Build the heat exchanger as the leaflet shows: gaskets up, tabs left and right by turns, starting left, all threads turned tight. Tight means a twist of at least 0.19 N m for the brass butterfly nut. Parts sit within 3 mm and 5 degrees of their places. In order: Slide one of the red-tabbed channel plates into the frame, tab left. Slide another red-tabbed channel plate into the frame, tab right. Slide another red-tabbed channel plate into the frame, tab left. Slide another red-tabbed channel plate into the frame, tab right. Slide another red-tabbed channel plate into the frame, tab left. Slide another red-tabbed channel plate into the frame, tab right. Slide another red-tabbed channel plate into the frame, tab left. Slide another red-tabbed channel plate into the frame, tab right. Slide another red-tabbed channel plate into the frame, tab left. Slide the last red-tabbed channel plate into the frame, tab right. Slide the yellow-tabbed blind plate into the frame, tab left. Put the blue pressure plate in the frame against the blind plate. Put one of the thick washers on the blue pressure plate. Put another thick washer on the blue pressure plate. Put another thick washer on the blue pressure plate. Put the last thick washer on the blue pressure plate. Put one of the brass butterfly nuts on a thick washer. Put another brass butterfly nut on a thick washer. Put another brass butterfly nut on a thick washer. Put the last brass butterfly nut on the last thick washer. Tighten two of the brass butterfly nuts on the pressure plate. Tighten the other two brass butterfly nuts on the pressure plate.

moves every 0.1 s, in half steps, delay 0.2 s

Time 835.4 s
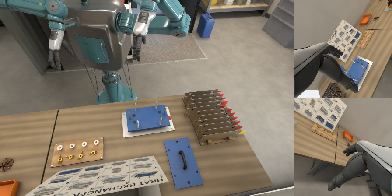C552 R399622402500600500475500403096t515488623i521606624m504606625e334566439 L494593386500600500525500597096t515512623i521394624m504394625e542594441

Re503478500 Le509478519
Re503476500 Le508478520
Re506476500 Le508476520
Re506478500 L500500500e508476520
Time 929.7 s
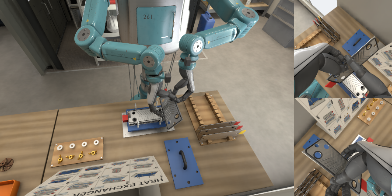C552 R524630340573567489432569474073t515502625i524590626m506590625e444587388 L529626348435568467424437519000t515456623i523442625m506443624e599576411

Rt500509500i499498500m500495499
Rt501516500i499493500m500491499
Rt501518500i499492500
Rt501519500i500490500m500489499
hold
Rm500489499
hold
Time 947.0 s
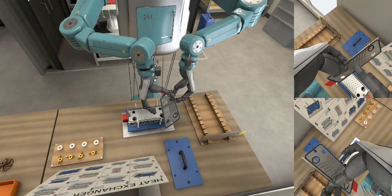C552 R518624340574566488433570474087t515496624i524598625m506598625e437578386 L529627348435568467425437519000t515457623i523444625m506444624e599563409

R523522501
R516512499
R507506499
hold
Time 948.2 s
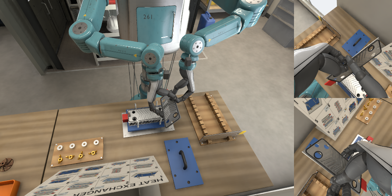C552 R524629340573566481431568475073t515502624i524590625m506590625e442581386 L529627348435568467425437519000t514458623i523444625m506444624e599563409

Rt501518500i499492500m500492499
R500500500t500518499i499490500m500491499
Rt500517499
Ri500491500
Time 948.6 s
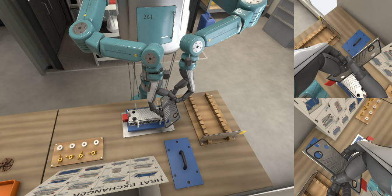C552 R524629340573566481431569475071t516504625i523590626m507591625e442581386 L529627348435568467425437519000t514458623i523444625m506444624e599563409

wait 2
L500502500t500494498i500505499m500503499
Lt501500500i500501500m500501500
L500500500t500501500i500499500m500499500
Lt500501500i499498500m500498500
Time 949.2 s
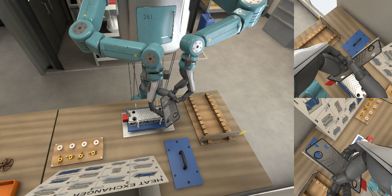C552 R524629340573566481431568475071t515504625i524590625m507590625e442581386 L529627348435568467425437519000t514458623i523444625m506444624e599563409

L500498500t500501500i500497500m500497500
L501498501t500502500i500497500m500497500
L510490505
R497500503500498500500 L522480509500500497500t500505500i500499500
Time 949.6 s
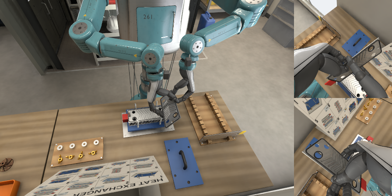C552 R524629340573566481431568475071t515504625i524590625m507590625e442581386 L529627348435568467425437519004t515460624i523442625m506441624e599563409

R491504505497490506500 L544478508497508491500t500505500
R486510508493478513500t502517500 L562482502495518483500
R480514511487460524500 L581502487491532470500t501503501i501499500m501500501
R476518512481444532500e486480497 L593522473486544459500e532486516
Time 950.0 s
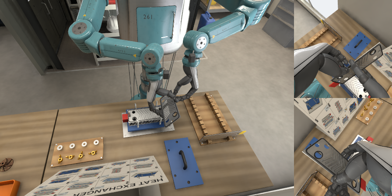C552 R523630341572568484431566471071t515504625i524590625m507590625e440581386 L536623350436570469423441523010t514465624i523440625m506440624e606560412

R474522513479436536500 L599534465483552453500e526488516
R473522515479434539500 L600540463483554450500e522494515
R474522519479434539500 L599542465483554447500m500499500
R475520518478434538500 L600540466483554447500
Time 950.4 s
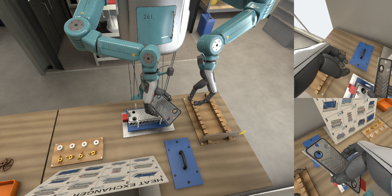C552 R517635344557582500438544435071t516504625i524590625m507590625e437577386 L556629345452585480422469554013t515467625i524439625m507440625e612558416

R474522519478434538500 L600542466482554449500
R475522521479434539500e487482498 L599542465482554449500e518512513
R475524521481434538500e489480497 L596546467483552450500e512516510
R477526519479436536500e489484500 L590548470484550454500e510526507
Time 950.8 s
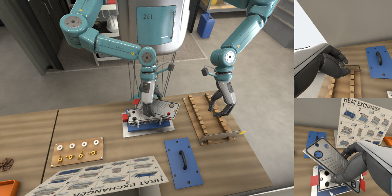C552 R510640349529595507469516406071t516504625i524590625m507590625e434574386 L579638337480596482445504584014t515467625i524439625m507439625e616560419

R481530518482446531500 L569560479488538464500
R485534517487460524500 L547568486491526476500
R491532508494478514500 L523562492495512489500
R497524503498492504500 L506544497
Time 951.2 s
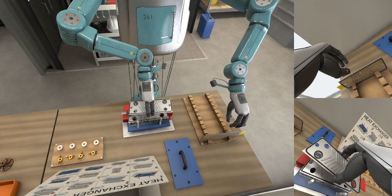C552 R505646352503600500510499400071t516504625i524590625m507590625e432573386 L597650332503597476479524595014t515467625i524439625m507439625e616568420

R499512501 L499520499
R499504501500500500500 L500506500500500500500
hold
hold
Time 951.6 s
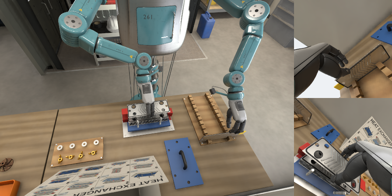C552 R504651353499600498517498401071t516504625i524590625m507590625e433574386 L599657331505597474483526595014t515467625i524439625m507439625e615574420

R501500499501500501500 L499506501
R500502497 L499514501
R500506497500498503500 L498526504
R499514499501498504500 L498532504
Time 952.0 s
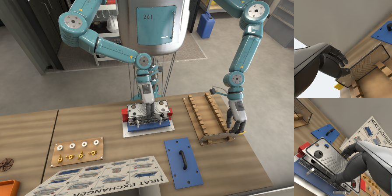C552 R504651353498600498517498401071t516504625i524590625m507590625e433574386 L599658331505597475483526595014t515467625i524439625m507439625e614575420

R500522500 L498530504503500500500
R500528500 L498524504508500503500t500496500i500499500
R499530501 L500512500517500503500t500494500
R500530500e510512502 L500502494520500503500t500494500
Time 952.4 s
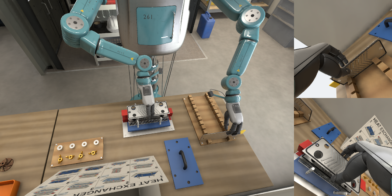C552 R504655352496600499518499402071t516504625i524590625m507590625e434577386 L598665332504597476483524596014t515467625i524439625m507439625e612579420

R500522500 L502496493516500502500t500494500e477478478
R500512500499500501500 L502498496510500502500t500494500
Lt500495498i499503500m500504499
Lt500498499i500502500m500503500
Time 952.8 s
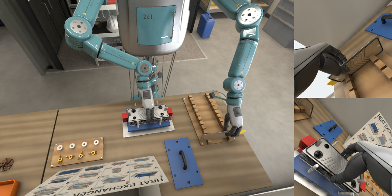C552 R503660352496600499518499402071t516504625i524590625m507590625e436579387 L599665332502599488483512598007t515460625i524438625m507439625e607574415

Li500504500m500505500
Lt500501500i500504500m500499500
L500498500t500501500i500505500
Li500502500m500501500
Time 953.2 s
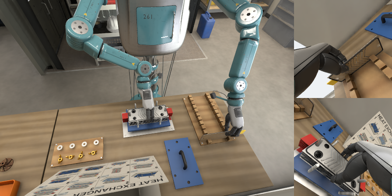C552 R503661352496600498518499402071t516504625i524590625m507590625e436579387 L599665332502599489483511598002t515458624i524441625m507442626e607574415

Rt500513500i499494501m500494500 L500498500t501492498i499503499m499506499
Rt500504500i500498500m500498500 L500490500504500502500t501485495i498506497m499509497e502494496
Rt500499500i500501500m500501500 L501476499508500500500t502482493i498508496m499509496e502478496
R500496500t500499500i500501500m500501500 L500450497511500500500e507458496
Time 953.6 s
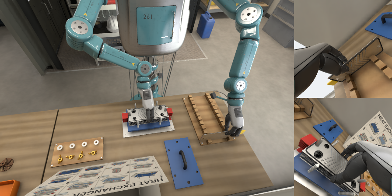C552 R503661352496600498518499402072t516504625i524590626m507590625e436579387 L599665332502599489483511598000t515458624i524443626m506443626e607574415

R501490501t500498500i500502500m500502500 L499428499514500503500i499509497m500509496e514444500
R501466504499500499500t500498500i500502500m500502500 L490406504514498506500e529446511
R502440511496498498500t500495500i500506500m500506500 L477396511517496509500t501484493e535454519
R509414530487492498500 L450412523529494519500
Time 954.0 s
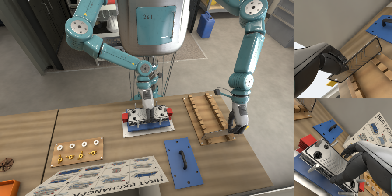C552 R504659353496600498518499402076t516501625i524592626m507592625e435577386 L598653331500600498482502598000t516456624i524443625m506444625e611564416

R517400550480488497500t499497500 L420436534540490531500
R524398566470484495500t499498500e495462494 L394456545550486538500
R532406572466482493500 L385466550554484543500
R548426557462480492500 L385472550555484544500
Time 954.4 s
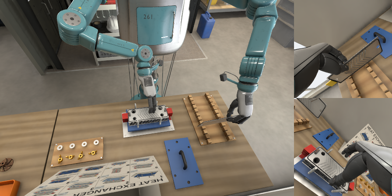C552 R506640360499599487524487404086t515497625i524598625m507597625e432569385 L585637338483596520478476595000t516456624i524443625m507444625e611558415

R566448532461478493500 L394476548553486541500
R586472501458476493500e574508491 L418484536540490531500
R600490477456476492500e582512494 L448490524526492519500
R604500468456476492500e575524501 L476496512514496509500
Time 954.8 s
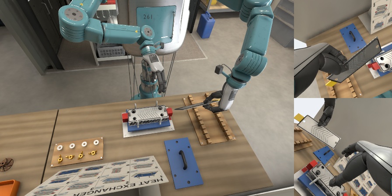C552 R518625368509591460536460416087t515495625i524598625m507598625e442569383 L560630349453573550483437576000t516456624i524443625m507444625e603562411

R596502470461478493500e555546509
R570502478470484495500e531552512
R543502484482490495500e511544512
R521500491492494497500e501524507
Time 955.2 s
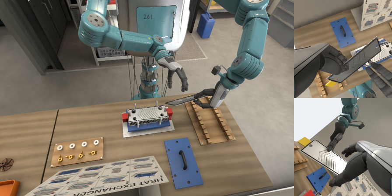C552 R537624362520577439544437436087t515496625i524598625m507598625e453574384 L556628352448566554485430570000t516456624i524443625m507444625e601562410

R506502497
hold
hold
R502504496499502501500
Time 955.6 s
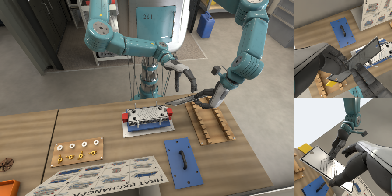C552 R543624360525571434546431444087t515496625i524598625m507598625e454580386 L556628352448566554485430570000t516456624i524443625m507444625e601562410

R505510490498502504500
R509518483501504507500
R511524476500506508500
R511526476501506507500
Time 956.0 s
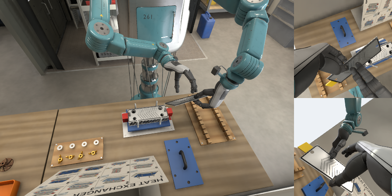C552 R544626358523571433547432444087t515496625i524598625m507598625e456580386 L556629352448566554485430570000t516456624i524443625m507444625e601562410

R508524479501504504500
R505516487
R502508493
hold
